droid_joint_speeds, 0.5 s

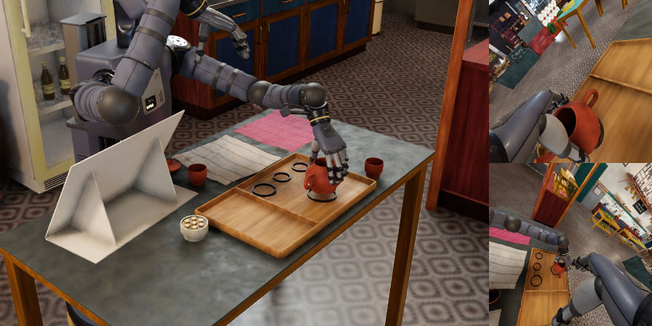R joints 110 42 -48 98 103 -103 21, 431 -155 1241, 3 3 -100, 70 71 5, 96, tips 15 -12 123, 21 106 124, 4 106 125, -13 107 122, -28 104 102. L joints 68 9 -49 66 52 -74 1, 678 -1 885, 0 0 -100, -75 66 0, 96, tips 15 13 122, 21 -101 125, 4 -102 125, -13 -97 122, -28 -95 107. Torso joints 589. Base. Camera 1082 -1489 1710, -36 81 -46, 92 40 0

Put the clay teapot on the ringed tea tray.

[0.00, 0.00, 0.00, 0.00, 0.00, 0.00, 0.00, 0.00, 0.000, 0.000, 0.000, 0.000, 0.000, 0.000, 0.000, 0.000, 0.000, 0.000, 0.000, 0.000, 0.000, 0.000, 0.000, -0.06, 0.00, -0.02, -0.01, -0.03, 0.06, -0.01, 0.12, 0.000, 0.000, 0.000, 0.000, 0.000, 0.000, 0.000, 0.000, 0.000, 0.000, 0.000, 0.000, 0.000, 0.000, 0.000, 0.000, 0.000, 0.000, 0.000]
